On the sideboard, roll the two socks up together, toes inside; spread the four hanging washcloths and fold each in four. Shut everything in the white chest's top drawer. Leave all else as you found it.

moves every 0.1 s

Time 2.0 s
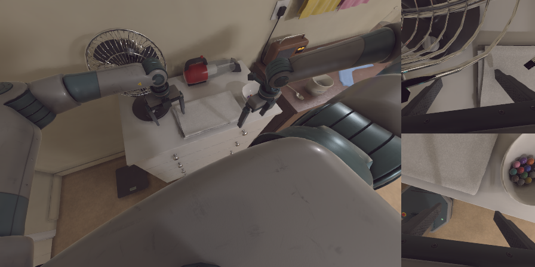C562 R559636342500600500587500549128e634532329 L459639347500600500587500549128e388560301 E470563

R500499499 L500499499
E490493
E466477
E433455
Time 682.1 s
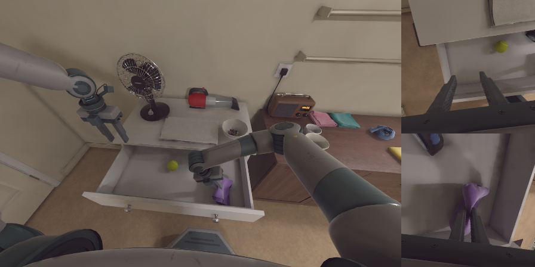C548 R521675316542591496590458492012e574589327 L407613346500600500600500490056e366490295 E505548

R481517501
R480517501
R480516501
R480516501
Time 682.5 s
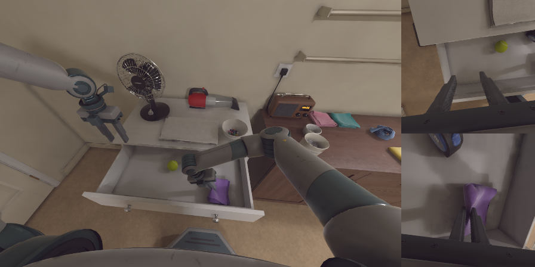C548 R514682316542591496590458492012e566594325 L407613346500600500600500490056e366490295 E505548

R480515501
R484512501e480506497
R488509500e485504498
R494505499e491502499
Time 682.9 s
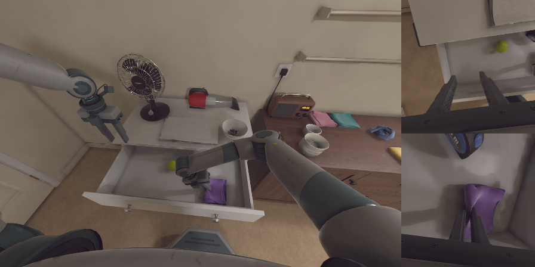C548 R508687317542591496590457492012e559597324 L407613346500600500600500490056e366490295 E505548

hold
R500500499
hold
hold
R500499500500501500539
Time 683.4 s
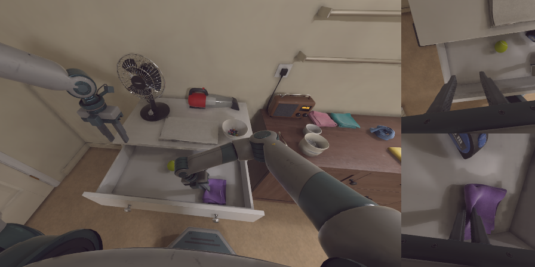C548 R507688317542591496590458492012e558597324 L407613346500600500600500490056e366490295 E505548

hold
hold
R501500499
hold
hold
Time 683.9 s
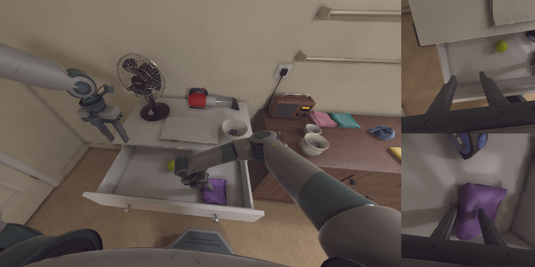C548 R507688317542591496590458491051e558597324 L407613346500600500600500490056e366490295 E505548

R499490499
R496478499500499501500
R494464500500499502500
R495455501500499504500
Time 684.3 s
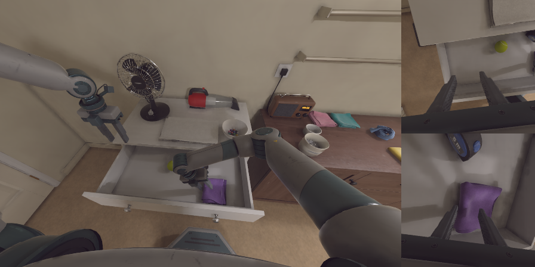C548 R505679317541591496591459492051e559594326 L407613346500600500600500490056e366490295 E505548

R500450503501500507500e519471512
R504449504501500509500e528469511
R507448505501500510500e533469509
R507449505500500511500e534471506
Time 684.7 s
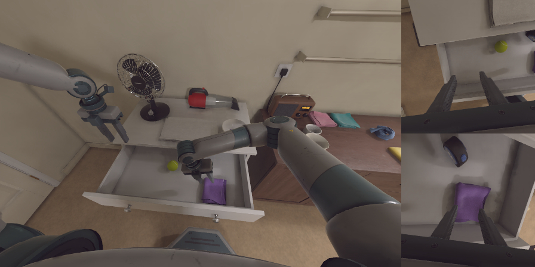C548 R506661319530595498595470492051e568584329 L407613346500600500600500490056e366490295 E505548

R511450506500501510500e537471504
R516453507500501510500
R524457508500500508500
R531461509500500507500
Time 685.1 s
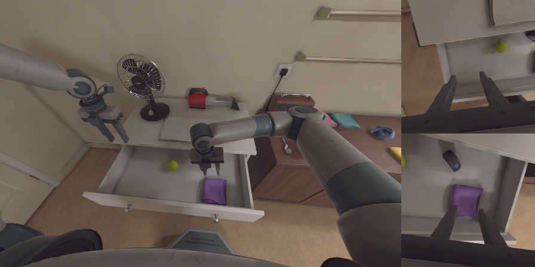C548 R512644322518598498598482491051e583573330 L407613346500600500600500490056e366491295 E505548

R536464510501500506500
R538465510501500506500
R538466511500500505500
R538467510500500505500
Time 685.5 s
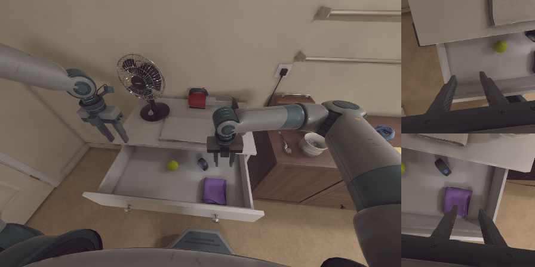C548 R526632326510599499599490491051e601565325 L407613346500600500600500490056e365491295 E505548

R539467511500500505500
R539466511500500505500
R539466511500500505500
R537467510500500505500
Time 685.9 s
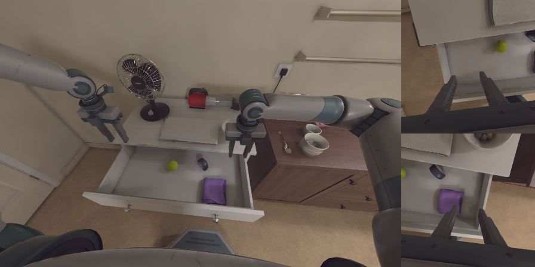C548 R539620330504600500600496491051e618557316 L407613346500600500600500490056e365491295 E505548

R531473508501500504500
R523480506501500503500
R513489503
hold
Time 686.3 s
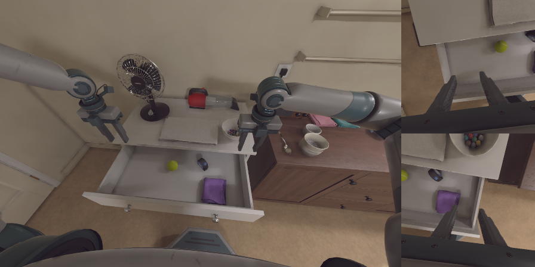C548 R547613333500600501600500491051e628553309 L407613346500600500600500490056e365491295 E505548

hold
hold
hold
R501499498
B500497500
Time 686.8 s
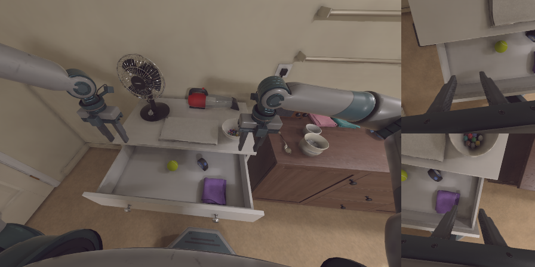C548 R547613333500600501600500491051e628553309 L407613346500600500600500490056e365491295 E505548

B501493500
B502488500
B502484500
B502479500
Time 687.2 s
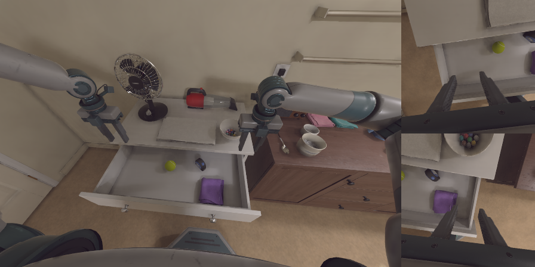C548 R547613333500600501600500491051e629553309 L407613346500600500600500490056e366490295 E505548

B503474500
B504469500
B505465500
B505461500
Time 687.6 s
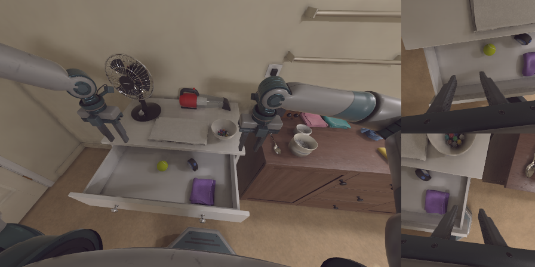C548 R547613333500600501600500491051e629553309 L407613346500600500600500490056e366491296 E505548

B505457500
B506453500
B507449500
B507445501
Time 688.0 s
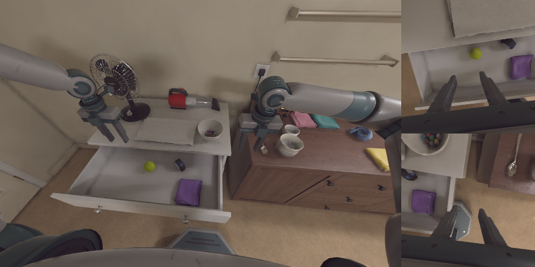C548 R547613333500600501600500491051e629553309 L407613346500600500600500490056e366491296 E505548

B507442501
B508440500
B508438500
B508435500
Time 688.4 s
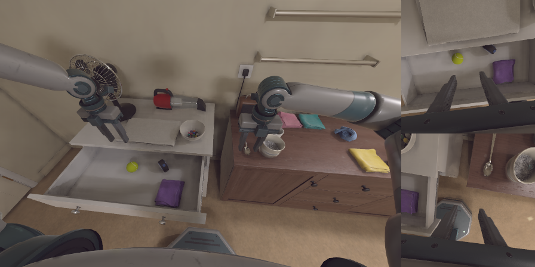C548 R547613333500600501600500491051e628553309 L407613346500600500600500490056e365491295 E505548

B508432500
B509431500
B509430500
B509428500
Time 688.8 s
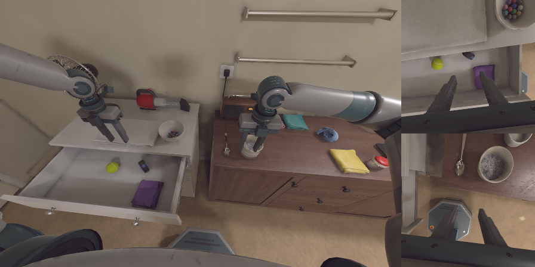C548 R547613333500600501600500491051e628553309 L407613346500600500600500490056e365491295 E505548

B509427500
B509427500
B509427500
B510427500
